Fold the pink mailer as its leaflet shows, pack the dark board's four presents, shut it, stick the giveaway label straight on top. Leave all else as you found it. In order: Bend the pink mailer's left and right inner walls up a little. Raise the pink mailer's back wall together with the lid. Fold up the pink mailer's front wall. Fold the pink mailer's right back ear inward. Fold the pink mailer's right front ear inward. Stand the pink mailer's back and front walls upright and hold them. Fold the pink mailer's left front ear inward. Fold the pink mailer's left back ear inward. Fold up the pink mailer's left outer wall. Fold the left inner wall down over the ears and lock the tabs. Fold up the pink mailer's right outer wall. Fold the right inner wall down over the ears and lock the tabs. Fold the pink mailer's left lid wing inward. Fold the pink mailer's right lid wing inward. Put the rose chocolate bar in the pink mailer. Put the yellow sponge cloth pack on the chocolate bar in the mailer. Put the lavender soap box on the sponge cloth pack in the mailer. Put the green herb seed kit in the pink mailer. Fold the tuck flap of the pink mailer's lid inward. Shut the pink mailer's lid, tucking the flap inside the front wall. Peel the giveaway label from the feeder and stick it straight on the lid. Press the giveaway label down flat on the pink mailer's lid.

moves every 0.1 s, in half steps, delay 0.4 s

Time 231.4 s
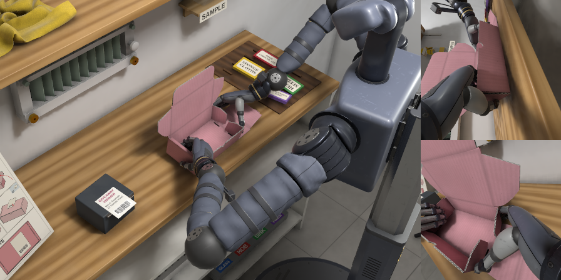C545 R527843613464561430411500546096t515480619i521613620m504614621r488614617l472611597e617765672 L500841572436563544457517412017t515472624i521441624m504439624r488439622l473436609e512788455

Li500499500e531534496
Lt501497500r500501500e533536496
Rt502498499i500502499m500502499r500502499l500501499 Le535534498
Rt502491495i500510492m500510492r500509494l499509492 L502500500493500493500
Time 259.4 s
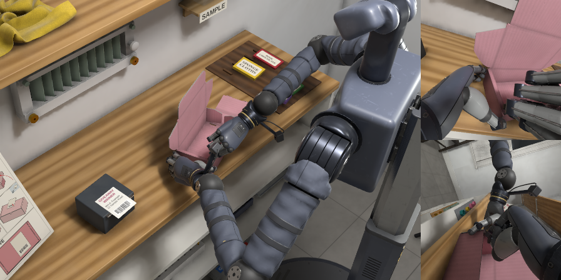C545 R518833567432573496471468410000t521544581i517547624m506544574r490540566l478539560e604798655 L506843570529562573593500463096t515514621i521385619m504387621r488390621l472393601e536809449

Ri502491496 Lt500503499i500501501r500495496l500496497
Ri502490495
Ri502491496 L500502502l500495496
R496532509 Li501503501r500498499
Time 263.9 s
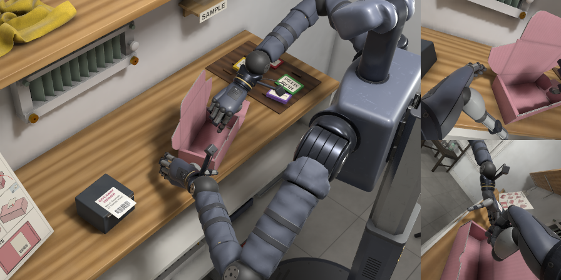C545 R523819583464592485455469416000t521544582i517549625m506544575r490540566l478539560e602761668 L504837563530562573593500462096t515530612i521377613m504377614r487376611l471380589e534800442

Rt497474485i504509493l494557485
Rt500491492m500510495r502515493l500525482
Rt501497496m500506497l501509490
Rt501501501i501499501m500501501r500503500l502501499
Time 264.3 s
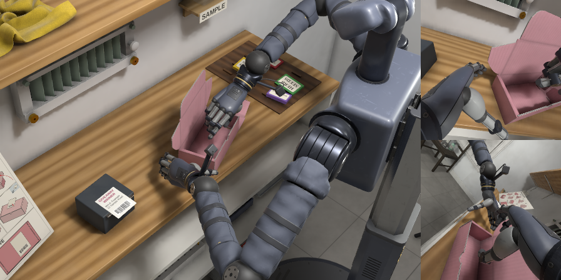C545 R523820583464592485455469416096t516491622i517621614m504602616r486589616l473564603e602761668 L504837563530562573593500462096t515530612i521377613m504377614r487376611l471380589e534800442

R505498517498500498500t501509508i500490509m500490509r500490508l502491509
R510496543497500493500t500512510i500489510m500488510r500488510l502491510e528476513
R514494557497502493500t500512508i500488509m500487509r500487509l502490509e542484516
R517496560495502493500t500508505i500486509m500487508r500488508l501490508
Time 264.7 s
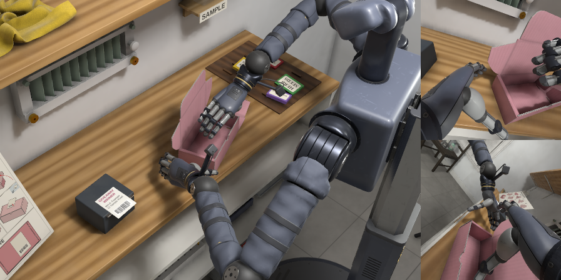C545 R524819583464592485455469416096t515464607i521629607m504630608r488630605l470624585e602761668 L504837563530562573593500462096t515530612i521377613m504377614r487376611l471380589e534800442

R517496560495502493500i500486508m500488507r500487507l500489508
R517498560496502491500t500503501i500486506m500488504r500488504l500490507
R515498560496502491500t500503501i500485503m500488502r500488502l500490506 L505504507
R515498560496502491500t500506503m500489500r500488500l501492504 L509508516
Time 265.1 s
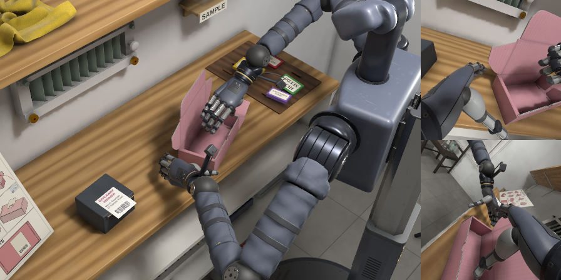C545 R525819590467593484454469417096t515475616i521619617m504618618r488618615l472614595e607758670 L503837563530562573593500462096t515530612i521377613m504377614r487376611l471380589e534801442

R515498560495500493500t500507504i500488500m500487500r500487500l501492504 L512512523
R515498560495500495500t500507504i500488500m500488500r500488500l500491504e536500505 L512512525
R513500559497500495500t500510503i500488500m500487500r500487500e532498504 L512512525
R513502559497500495500t500511502i500488500m500488500r500488500l500490502 L512514525
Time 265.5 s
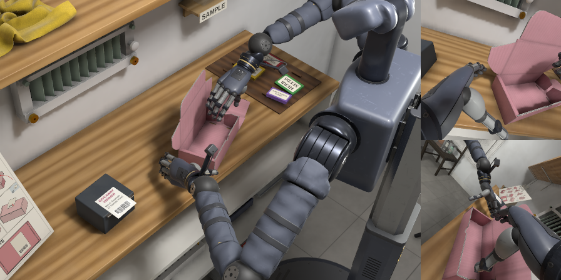C545 R529818603472594481451469419096t515481619i521600625m504602625r488602621l472601604e618762673 L504837564530562573593500462096t515530612i521377613m504377614r487376611l471380589e534801442

R513504559495500495500t500509501i500494500m500488500r500489500l500488500 L510514524
R513504561495500495500t500512500i500495500m500495500r500495500l500490500 L510514522
R513502559495500495500t500511500i500496500m500496500r500497500l500498499 L507510516
R512502555495500495500t500511500l500499500
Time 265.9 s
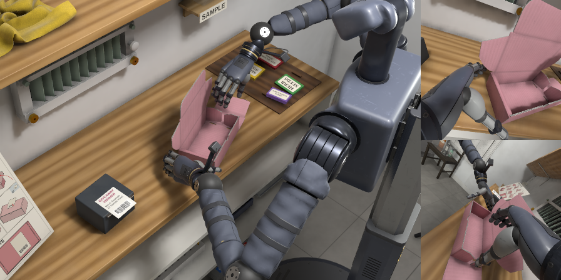C545 R533818616476594478449468420081t515490623i521585625m504587625r488587621l472591609e626763674 L506840569530562573593500462096t515530613i521377613m504377614r487376611l471380589e536807447

R511508551t500511500
R510514545496500497500t500502500 L500500500
R509522536496500499500t501513499i500493499m500496499e504504499 L500500500
R510530532496498501500t500505500i501500500m499500500
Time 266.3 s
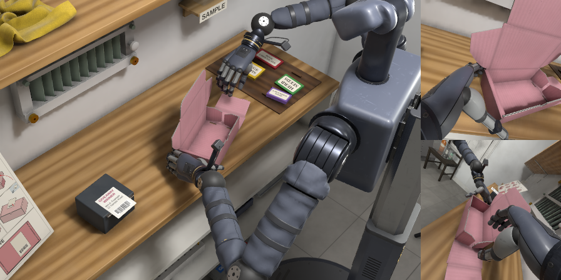C545 R536818628479594474448467421058t515504625i521577625m504577625r488577621l472579609e632765674 L508843573530562573593500462096t515530613i521377613m504377614r487376611l471380589e537812451

R511538530495498503500t500505500i500501500m500501500
R511546530495498503500
R511552530495496503500
R511552530495496503500
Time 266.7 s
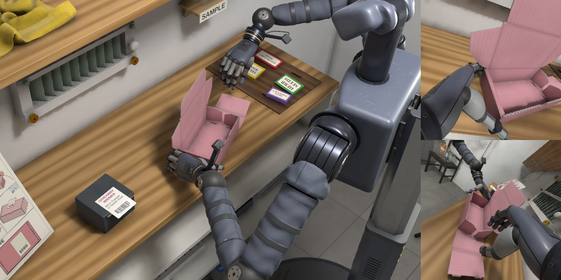C545 R539822639481594470448465422041t515516624i521572625m504573625r488576621l472578609e634767673 L508843573530562573593500462096t515530613i521377613m504377614r487376611l471380589e537812451

R509552526495498503500
R507554520493500503500e492542488
R504540513495500503500e496538489
R503518505
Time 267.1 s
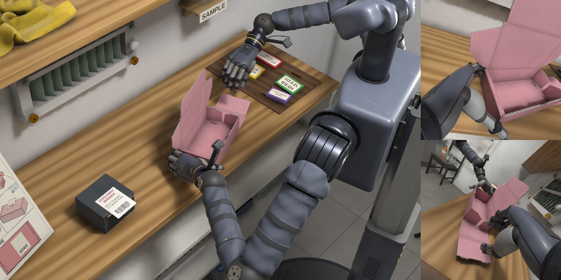C545 R541832645479592466451460423042t515518625i521575625m504575625r488576621l472578609e633772672 L508843573530562573593500462096t515530613i521377613m504377614r487376611l471380589e538812451

hold
hold
hold
hold
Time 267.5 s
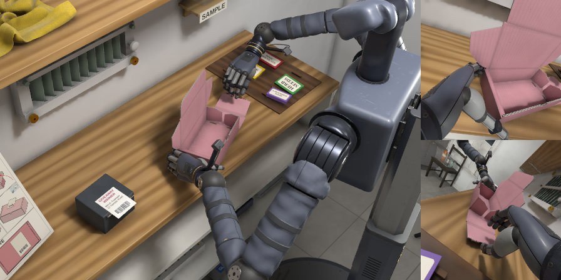C545 R542841649477590463452456424042t515518625i521575625m504575625r488576621l472578609e632779670 L508843573530562573593500462096t515530613i521377613m504377614r487376611l471380589e537812451

L501500504500496500500t500495503i500506504m500506504r500507505l501506505
L502500509500494500500t500489507i500512508m500512508r500513509l501511510
Li500511508m500512508r500513508l500511509
L502500502500498500500t500502500i500508506m500507505r500504502l500504503
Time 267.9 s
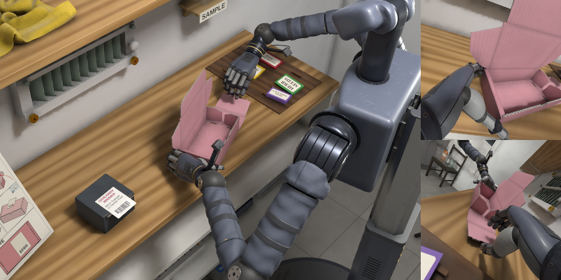C545 R542841649477590463452457424042t515518625i521575625m504575625r488576621l472578609e632779670 L508843573530562573593500462096t515530613i521377613m504377614r487376611l471380589e537812451

Lt500501499i500500499m500497498
L502502500m500495496r500498499
Lt500491503i500504501m500502500r500505503l499502501
Lt500491504i500505503r500505503l499501501
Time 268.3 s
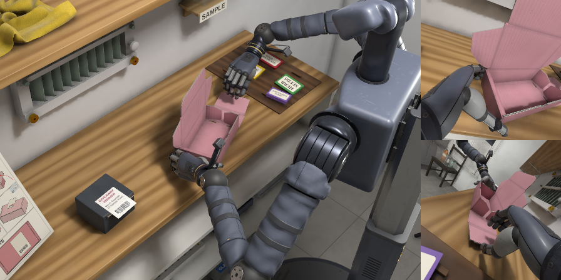C545 R542841649477590463452457424042t515518625i521575625m504575625r488576621l472578609e632779670 L509843575528562574594500465096t515523617i521385619m504387621r488387618l472389598e539814452

Lt500492503i500506503m500505503
Lt500494502i500505502m500503501r500502501l500499500
Lt500492502i500506502m500503501r500502501
Lt500491502i500508503m500504501r500503501l500502501
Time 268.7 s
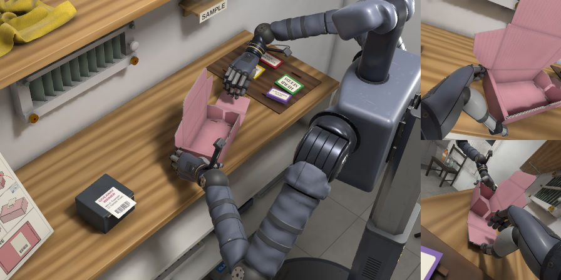C545 R542841649477590463452457424042t515518625i521575625m504575625r488576621l472578609e632779670 L509843575527562574594500465096t515523617i521386619m504385620r488387618l473394601e540814453

Lt500492503i500509504m500505502
Lt500492503i500511504
Lt499491503m500506502
L500498500t499488503
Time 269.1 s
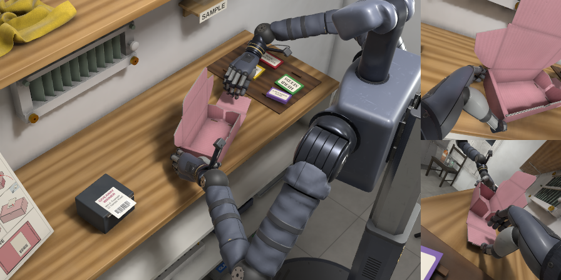C545 R542841649477590463452457424042t515518625i521575625m504575625r488576621l472578609e632779670 L509843575527562574594500465096t515516620i521388621m504389622r488393621l472395602e540814453

Lt499487503i499512504
hold
Lt499485503i499520507m500506502r500503500l500502501
hold
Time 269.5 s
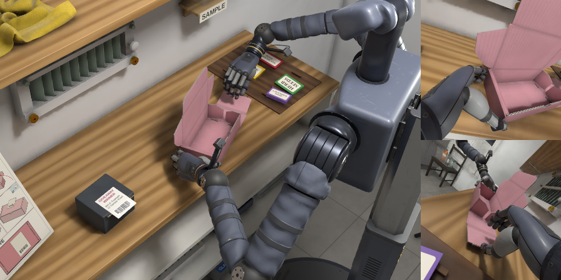C545 R542841649477590463452457424042t515518625i521575625m504575625r488576621l472578609e632779670 L509843575527562574594500465096t515516621i522388621m504390623r488394622l472396602e540814453

R506498503500502500500 L499492494t499484503i499521507m500507502r500503500
R515492509498506500500 L495480483t499490502i500514505m500504500l500501501
R519490510498506500500 L498468467493506505500t501494501r500503500l500502501
R513494508500504500500 L505460450482516511500t501507500i501494499m500498499r500499500l500500501
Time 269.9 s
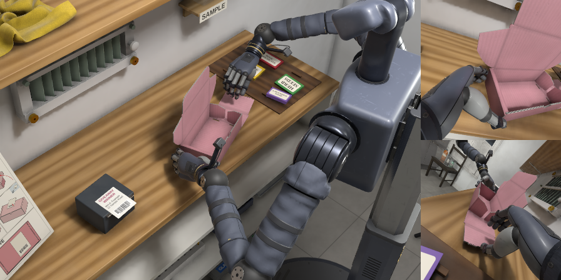C545 R542841649477590463452457424042t515518625i521575625m504575625r488576621l472578609e632779670 L509843575527562574594500465096t515513622i521387621m504394625r488395622l472397603e540814453

R507500507 L513454454476526518500t501512498i501490497m500492499r500493499l500495497
R503506505 L511462472481526517500t500511498
L506480491m500495499
L500494500498504502500
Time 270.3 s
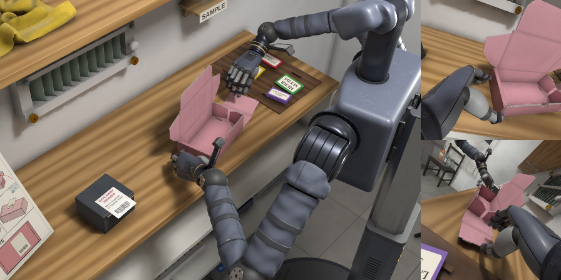C545 R544840650476590463450456425042t515518625i521575625m504575625r488576621l472578609e635778671 L508839571527563572593501464086t514502624i521403627m504399626r488398622l472399604e538810449

hold
hold
R500502500 L503490496495508503500
R502504502 L507478497490518508500
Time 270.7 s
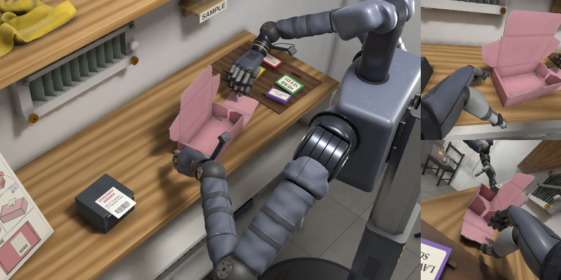C545 R545841652476590464449456426042t515518625i521575625m504575625r488576621l472578609e636778671 L510832564530575559587504450096t515514622i521393624m504392625r488392621l472395602e529798443

R502502502500500502500 L510464502487528516500
L513458508484538521500
L515460517483542523500
L516468523485542526500
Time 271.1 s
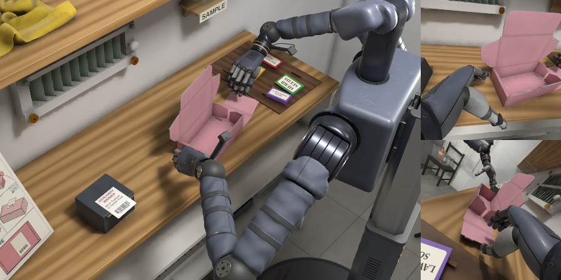C545 R545841652476590464449456426042t515518625i521575625m504575625r488576621l472578609e636778671 L510831564531576557585504448096t515514622i521393624m504392624r488392621l472395602e528797443

L517480530487542526500
L518488534491542529500
L519496540493540529500
R500500500 L518502546495540529500
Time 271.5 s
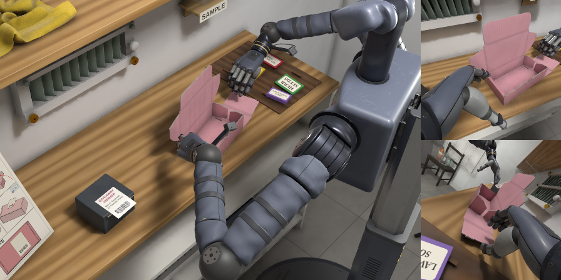C545 R546841652475590463450456426042t515518625i521575625m504575625r488576621l472578609e636778671 L513824565532586541569509428096t515514622i521393624m504392624r488392621l472395602e519790447

L515504550495542529500
L513502551493542529500
L512502553493542527500
L512502555493542527500
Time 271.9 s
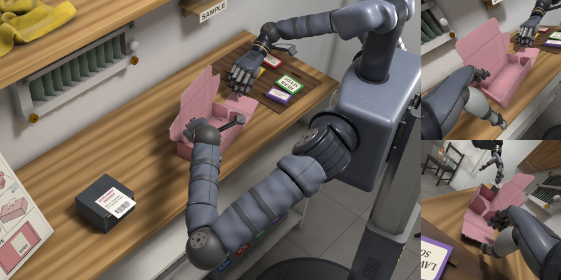C545 R546841652475590463450456426042t515518625i521575625m504575625r488576621l472578609e636778671 L516821571523594525541514410096t515514622i521393624m504392624r488392621l472395602e512791457

L512502555493544527500
L509504549493540525500
L507504530495524515500
L502502511499510506500
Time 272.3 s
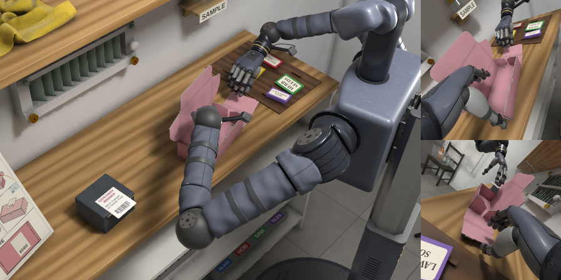C545 R546841652475590464450456426042t515518625i521575625m504575625r488576621l472578609e636778671 L519822583507599514504514401096t515514622i521393624m504392624r488392621l472395602e505792476

hold
hold
hold
hold
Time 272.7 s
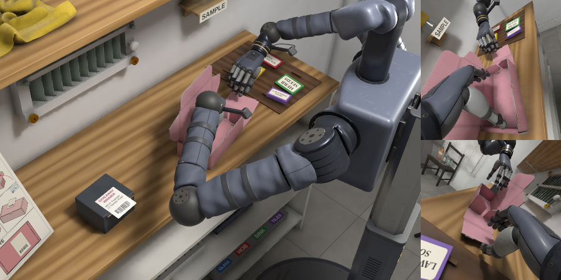C545 R546841652475590463450456426042t515518625i521575625m504575625r488576621l472578609e636778671 L521823591495599510479508402096t515514622i521393624m504392624r488392621l472395602e502790486

Lt505497501i500497499m500499500l499498499
Lt534476502i501491496m500492499r500497499
L500498498t557445490i503476485m500480495r498488495l497495497
Lt554418469i505469477m500466486r497480491l494493495
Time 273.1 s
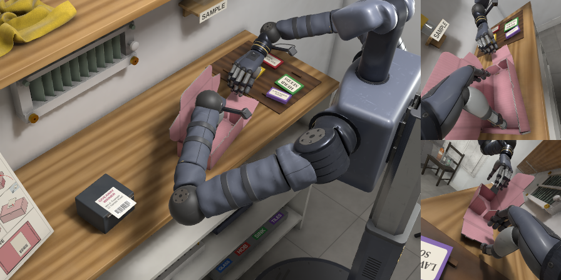C545 R546841652475590464450456426042t515518625i521575625m504575625r488576621l472578609e636778671 L520823591495599510478509403096t515514622i521393624m504392624r488392621l472395602e502790486

Lt516410454i504475479m500467482r496471482l491486487
Lt486433462i503486486m500481488r497481487l491485485
Lt478464479i501494494m500491492r498489491
Lt489491496i499501501m500498498l496493492
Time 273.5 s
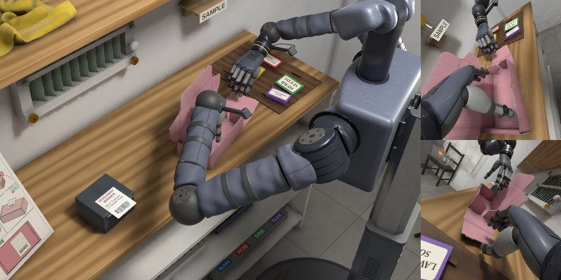C545 R546841652475590463450456426042t515518625i521575625m504575625r488576621l472578609e636778671 L520823591495599510478509403095t549493624i522383619m504383623r487387619l471393601e502790486

Lt495505506i493521516m500520513r500507506l499499498
Lt493520512i490555527m500568518r502547519l502521516
Lt482533510i493578521m501598486r505588499l510563517
Lt471543501i498569506m502580458r506586461l516581486
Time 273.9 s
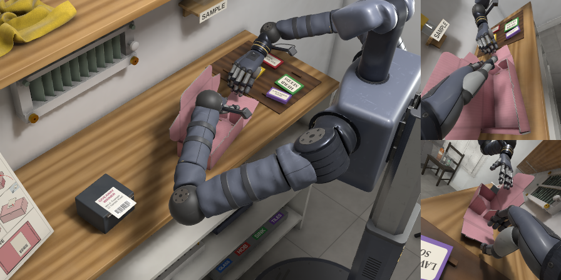C545 R546841652475590463450456426042t515518625i521575625m504575625r488576621l472578609e636778671 L520823591495599510478509403030t562400576i526360601m504350606r483360603l461377585e502790486

Lt472537493i501540497m502538456r505551450l513559461
Lt480525495l510523463
Lt490509495i500501500m500502493
Lt493505497i499496501m500500495r500500494l501500494
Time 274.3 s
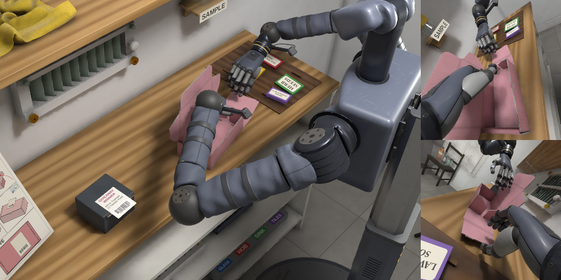C545 R546841652475590463450456426042t515518625i521575625m504575625r488576621l472578609e636778671 L520823591495599510478509403000t547423589i516424629m505437612r486430615l467420604e502790486

R502502498502502498500 L497516506499504496500t494504497i499496501l500500496
R509504494505506495500 L492544519498514491500t496503497i499498500
R514504490507510493500 L489566524498518489500t497502497i499498500
R514506492509512494500 L492572521498516491500i499500500
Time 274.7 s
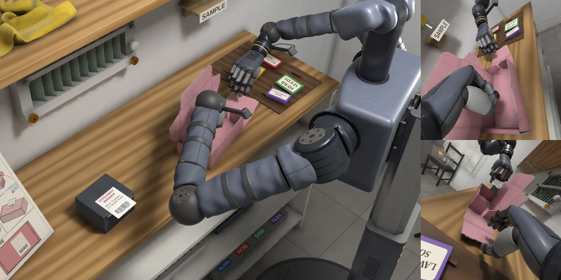C545 R546841652475590463450456426042t515518625i521575625m504575625r488576621l472578609e636778671 L520823591495599510478509403000t530451586i518458622m506456578r490460571l478461564e502790486

R512506492507510495500 L496574511499510496500i500502500
R510506492505506497500 L501574504500504498500
R503512493505504497500 L500562500i500501500
R500518492 L500540500i500499500
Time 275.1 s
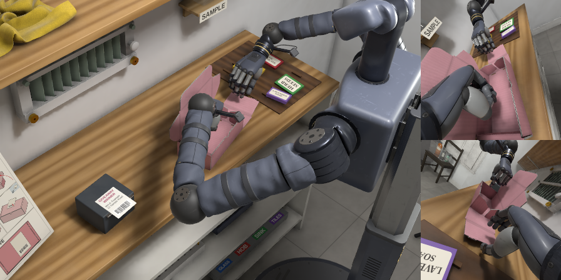C545 R547842651477592467445460426042t515518625i521575625m504575625r488576621l472578609e639776671 L519831594501600509471509405000t523456582i517452624m506456574r490460567l478461560e503793489

R496516489497500504500 L500522500
R494508487486500512500 L500516500
R493500482476500518500 L498514498i500498501e498498500
R492500480474500522500e503546484 Li499495502
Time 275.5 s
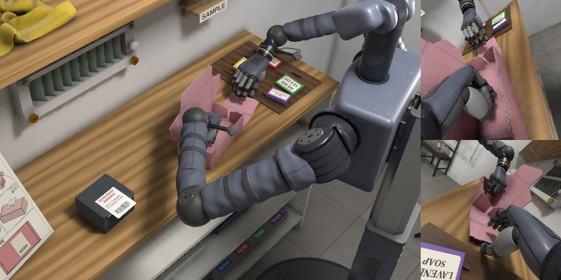C545 R549844650478594473440465428042t515518625i521575625m504575625r488576621l472578609e642775671 L519846596503600508467509406000t522456580i517454624m506456574r490460567l478461560e507798491

R484498475476500522500e504552480 L499514496
R480494466476500520500e500552478 Li499496501
R477490461481498515500e497542481 Li499495502
R480486466e498526487
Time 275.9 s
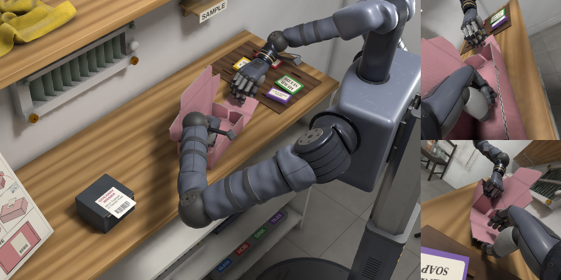C545 R548845647471589465443455432042t515518624i521575625m504575625r488576621l472578609e642779670 L519848596503600509467510406000t521457581i518456623m506456574r490460567l478461560e507799491

R482476468502498498500e501508496 Li499495502
R479462470510494492500e495490505 Li499495502
R476456465517490487500 Li499494502
R471456458521488484500t501505499 Li498492503
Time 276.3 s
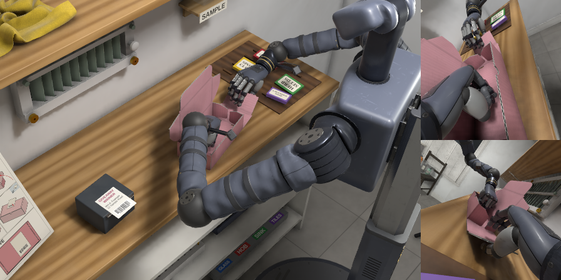C545 R544843639460578451451437440042t515518625i521575625m504575625r488576621l472578609e642789666 L519848596503600509467510406000t521457580i518456623m506456574r490460567l478461560e507799491

R468462451523486484500t501507499
R467470449521484486500t501507499 Li498491503
R468474451516486489500t500506499 Li498491503
R472476456512490492500t500505500
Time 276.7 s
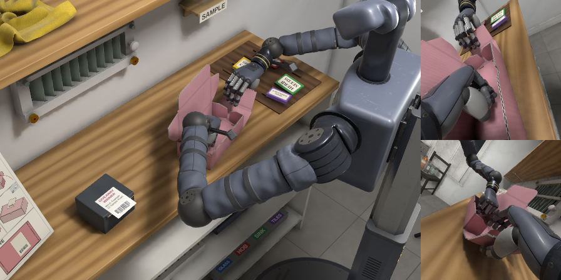C545 R540837633466582455450443434047t515513625i521575625m504575625r488576621l472578609e640788666 L519848597503600509467510406000t521457580i518456623m506456574r490460567l478461560e507799491

R476476463507494495500
R480478468e473486503
R478482467498500502500
R475490461493500503500t500504500
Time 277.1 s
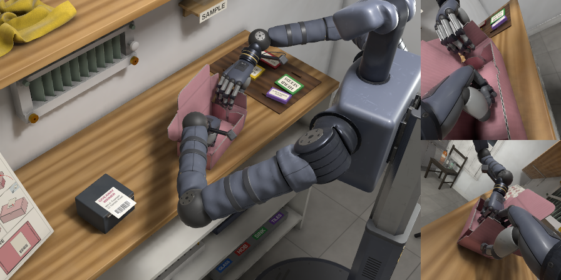C545 R534829622480592466453461421042t515518624i521575625m504575625r488576621l472578609e628782669 L519848596503600509467510406000t521456580i518454624m506456574r490460567l478461560e507799491

R478498463493500503500 Li498491503
R488504479
R504494511498502502500 Li498490503
R522474545495502503500 Li498489503
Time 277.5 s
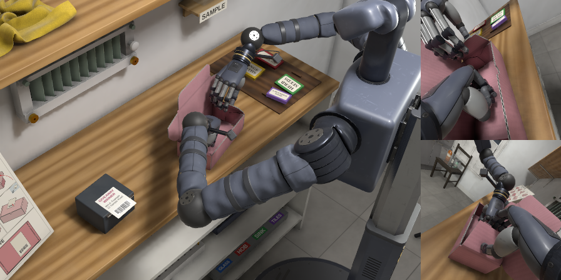C545 R530825616481593468454463419042t515518624i521575625m504575625r488576621l472578609e623781669 L519848596503600509467510406000t521456580i518454624m506456574r490460567l478461560e507799491

R536464570493504505500t500499500
R541470577491506504500 Li498489503
R543486577489508506500t500498500e566482506
R542504581486512508500t500498500 Li498488503
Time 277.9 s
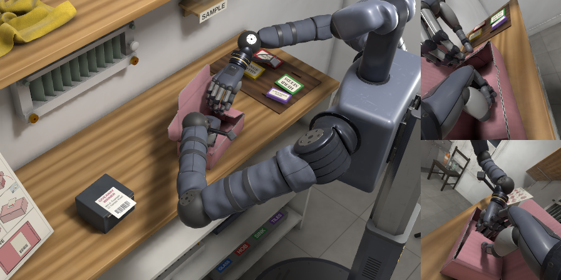C545 R529823613480591465454460421038t515522624i521575625m504575625r488576621l472578609e624781669 L519848596503600509467510406000t521456580i517454624m506456574r490460567l478461560e507799491

R544514581484514511500t500498500
R544520581484514511500 Li498488503
R541528575484512511500t500499500
R533538563486510510500e529522487 Li498487503
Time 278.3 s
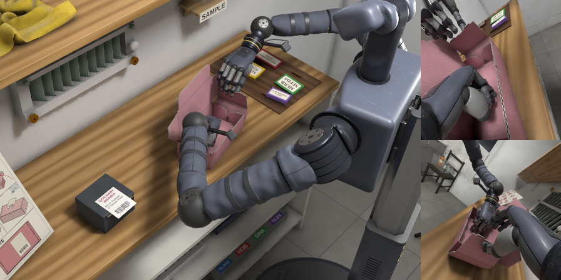C545 R537817626475588461453453425039t515521624i521575625m504575625r488576621l472578609e635779670 L519848596503600509467510406000t521456580i517454624m506456574r490460567l478461560e507799491

R525554551488506508500e514544480
R521570542489502506500e499566473
R509564518491500506500e491570470 Li498486503
R489538482493500505500e491560470
